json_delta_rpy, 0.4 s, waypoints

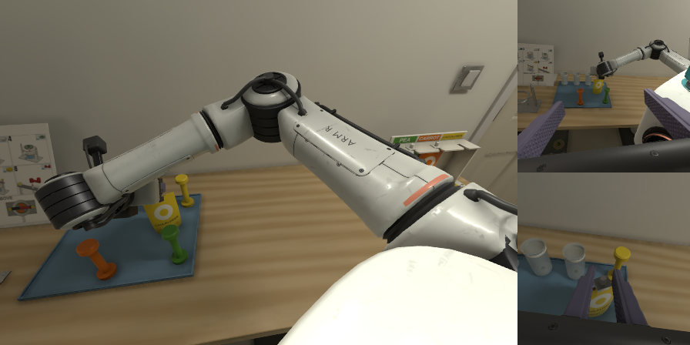R 616 -144 1023, 65 -48 -59, -60 -80 0, 27. L 149 272 1325, 68 -65 -34, -61 -76 25, 128. Base. Head -43 36. Camera 134 -60 1370, 59 -55 -59, -68 -73 0

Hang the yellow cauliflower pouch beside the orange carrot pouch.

{"right": {"position": {"x": 3.5, "y": -2.1, "z": -1.4}, "rotation": {"roll": 0.0, "pitch": -0.1, "yaw": 0.1}, "grip": 0.19}, "left": {"position": {"x": -0.1, "y": 0.0, "z": 0.0}}}
